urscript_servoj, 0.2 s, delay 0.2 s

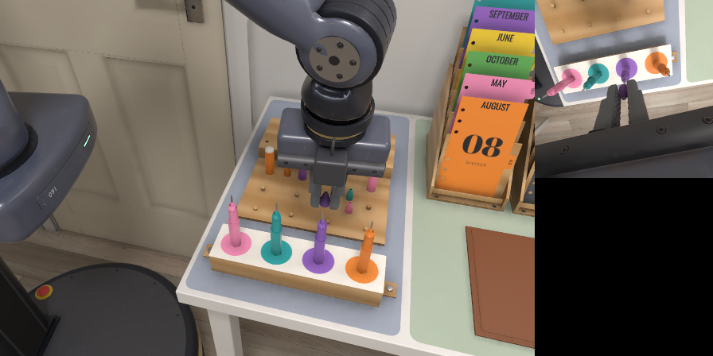R joints 11 46 75 9 60 -102, 565 -68 163, 0 14 -99, 100 -7 -1, 12. Torso joints 545. Base. Camera 535 -436 537, -8 72 -69, 100 10 -2
servoj([0.1935, 0.8105, 1.3148, 0.1548, 1.0457, -1.7760])
rq_move(228)
set_torso([0.545])
set_base([0.000, 0.000, 0.0000])

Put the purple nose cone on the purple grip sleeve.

servoj([0.1938, 0.8262, 1.3246, 0.1582, 1.0154, -1.7998])
rq_move(233)
set_base([0.000, 0.000, -0.0001])
